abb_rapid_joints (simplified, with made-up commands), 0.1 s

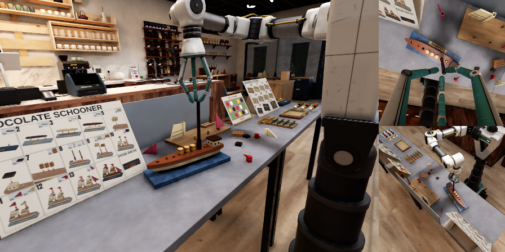R joints 95 22 -85 98 -85 99 1, 445 16 271, -2 -5 -100, -25 -97 5, 19, tips 0 -16 200, 14 8 199, -13 7 199. Torso joints 387. Base. Camera -14 535 386, 66 -69 -30, -73 -68 -3
MoveAbsJ [95.2,22.4,-85.2,97.9,-85.5,98.8,0.7], v10, fine, tool0;
g_MoveTo 18.5;
Set_thumb [0.0,-16.1,199.6];
Set_index [13.6,8.2,199.1];
Set_middle [-13.1,7.5,198.9];
Set_torso [387.4];
Set_base [0.0,0.0,0.0];

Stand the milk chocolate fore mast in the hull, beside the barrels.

MoveAbsJ [96.8,24.3,-84.3,97.1,-84.2,100.2,4.7], v150, fine, tool0;
g_MoveTo 18.3;
Set_thumb [0.0,-16.0,199.6];
Set_index [13.4,8.0,199.0];
Set_middle [-13.0,7.9,198.9];
Set_base [0.0,0.1,0.0];
